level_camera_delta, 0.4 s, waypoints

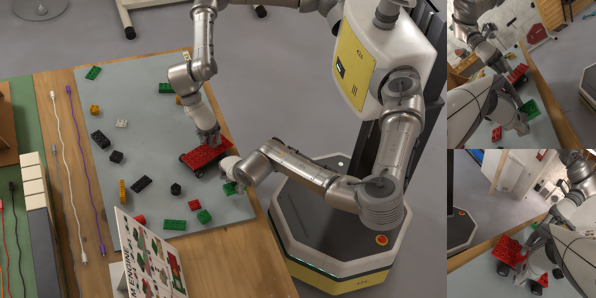R 8 1456 1267, 0 100 -1, 62 -1 -78, 8, tips 17 33 122, 18 68 123, 7 48 69, -11 46 61. L 90 1456 1101, 0 100 0, 46 1 -89, 6, tips 17 -35 123, 18 -66 124, 7 -48 68, -11 -46 61. Base. Camera 1518, 3 76 65, 100 -4 0

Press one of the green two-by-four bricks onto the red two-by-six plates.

R468454556501539500503t499498500i499503500m499498510r500497509 L460471588500479500494t501494498i501506498m500500503r500500502
